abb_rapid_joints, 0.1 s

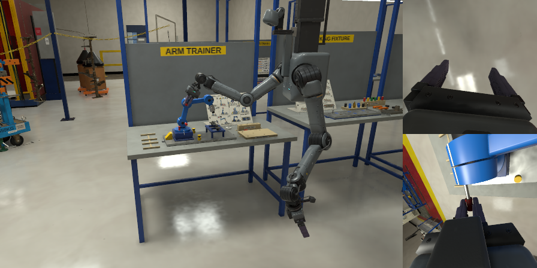R joints 47 -4 7 73 -24 -90 92, 737 -211 1057, 50 10 -86, -82 -28 -51, 16. L joints -17 4 43 74 4 -84 -54, 72 530 595, -42 -4 -91, 9 99 -8, 94. Torso joints 450. Base. Camera 473 1702 1456, 8 -95 -31, -100 -8 -2
T_ROB_R: MoveAbsJ [47.2,-3.5,7.2,72.9,-24.1,-89.8,92.1], vmax, fine, tool0;
T_ROB_R: g_MoveTo 16.2;
T_ROB_L: MoveAbsJ [-17.4,4.4,42.9,73.7,4.2,-83.7,-54.0], vmax, fine, tool0;
T_ROB_L: g_MoveTo 94.0;
Set_torso [449.9];
Set_base [0.0,0.0,0.0];

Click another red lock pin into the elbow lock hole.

T_ROB_R: MoveAbsJ [47.8,-2.9,8.4,71.9,-24.3,-89.4,91.0], vmax, fine, tool0;
T_ROB_R: g_MoveTo 0.3;
